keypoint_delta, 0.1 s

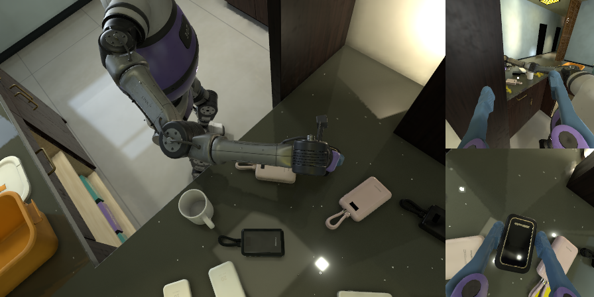R 144 743 333, 32 86 40, 85 -7 -52, 59. L -68 411 948, -1 7 -100, -96 -29 -1, 100. Camera 824, -16 88 45, 98 18 0

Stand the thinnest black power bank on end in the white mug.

R484476506495516463482511483 L500500500
